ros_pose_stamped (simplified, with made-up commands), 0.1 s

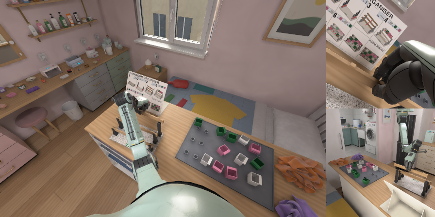R 609 383 239, 2 0 -100, 99 -15 2, 3, tips 20 44 148, 31 65 150, 8 67 150, -14 51 67. Base. Camera 104 28 904, 64 24 -73, 35 -94 0
pose: {position: {x: 0.6093, y: 0.3832, z: 0.2393}, orientation: {x: 0.758, y: 0.653, z: 0.009, w: 0.008}}
gripper: {position: 0.0029}
thumb: {thumb_x: 0.0196, thumb_y: 0.0440, thumb_z: 0.1484}
index: {index_x: 0.0314, index_y: 0.0654, index_z: 0.1498}
middle: {middle_x: 0.0080, middle_y: 0.0667, middle_z: 0.1496}
ring: {ring_x: -0.0135, ring_y: 0.0514, ring_z: 0.0672}
base: {forward: 0.0000, left: 0.0000, turn_left: 0.000}

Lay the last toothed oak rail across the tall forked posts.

pose: {position: {x: 0.6173, y: 0.4029, z: 0.2240}, orientation: {x: 0.755, y: 0.655, z: 0.010, w: 0.008}}
gripper: {position: 0.0000}
thumb: {thumb_x: 0.0213, thumb_y: 0.0583, thumb_z: 0.1438}
index: {index_x: 0.0292, index_y: 0.0583, index_z: 0.1474}
middle: {middle_x: 0.0078, middle_y: 0.0606, middle_z: 0.1468}
ring: {ring_x: -0.0135, ring_y: 0.0510, ring_z: 0.0675}
